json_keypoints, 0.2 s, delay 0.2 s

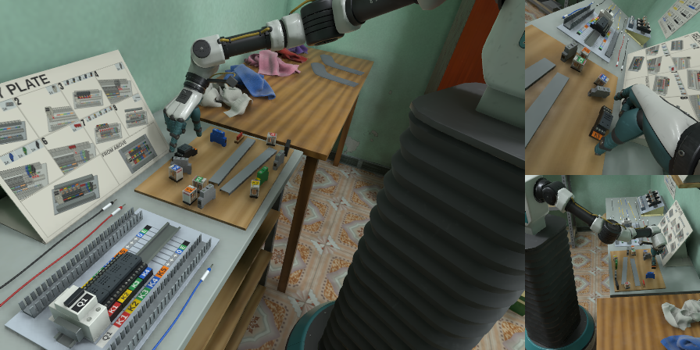R 335 -618 847, 0 0 -100, 93 37 0, 68, tips 15 -10 124, 15 102 125, 6 44 74, -10 40 66, -21 39 60. Base. Camera 707 122 1322, -55 -61 -57, -78 61 11
{"arm": {"points": [335.4, -618.4, 966.7, 293.8, -634.2, 846.8, 376.1, -601.7, 846.6], "thumb": [15.0, -10.5, 123.5], "index": [15.3, 102.3, 124.8], "middle": [6.1, 43.8, 74.1], "ring": [-10.0, 40.4, 65.6], "little": [-21.1, 38.6, 59.8]}, "base": [0.0, 0.0, 0.000]}

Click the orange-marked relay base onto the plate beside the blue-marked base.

{"arm": {"points": [337.9, -621.7, 932.2, 301.0, -635.7, 812.3, 374.2, -606.9, 812.2], "thumb": [15.2, -4.9, 124.2], "index": [15.3, 98.3, 125.2], "middle": [6.0, 42.8, 74.1], "ring": [-10.1, 40.4, 65.7], "little": [-21.1, 39.6, 59.8]}, "base": [-0.1, -0.1, 0.000]}
